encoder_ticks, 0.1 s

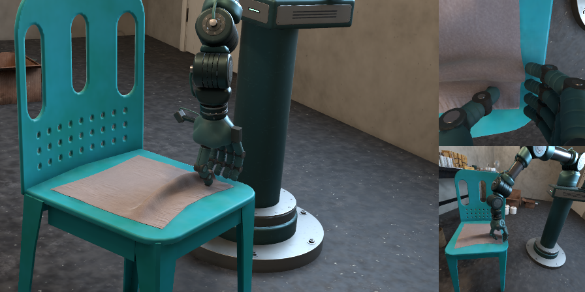R joints -45 84 65 -4 39 -155, 457 463 463, -15 -6 -99, -91 -38 16, 32, tips 0 -26 144, 35 24 147, 12 24 147, -12 24 147, -35 24 146. Camera 1294 1732 1066, -52 -79 -33, -85 53 8
1539,3003,2792,1997,2493,280,32,0,-26,144,35,24,147,12,24,147,-12,24,147,-35,24,146

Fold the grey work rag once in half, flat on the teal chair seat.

1536,3005,2804,1997,2479,282,33,0,-26,144,35,25,146,12,25,146,-12,25,146,-35,24,146
